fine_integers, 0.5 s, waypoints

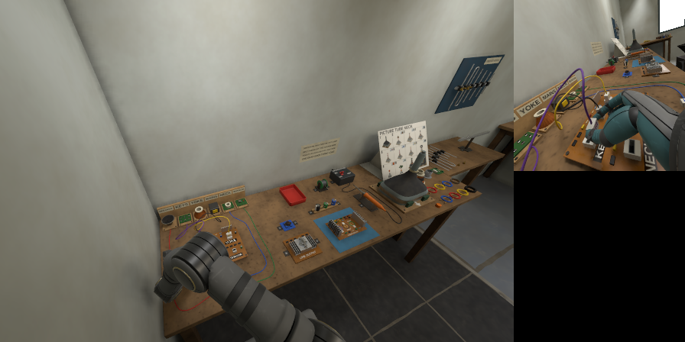R 555 151 822, 87 0 -49, 0 -100 0, 9, tips 13 24 104, 15 54 106, 5 38 53. Base. Camera 20 126 1544, 74 -31 -59, -39 -92 0
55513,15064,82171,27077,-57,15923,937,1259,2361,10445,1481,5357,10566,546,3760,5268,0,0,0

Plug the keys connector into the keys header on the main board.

57226,15119,80807,27654,-1639,15701,0,1451,3956,9963,1605,3735,9977,546,3762,5258,8,-2,-5
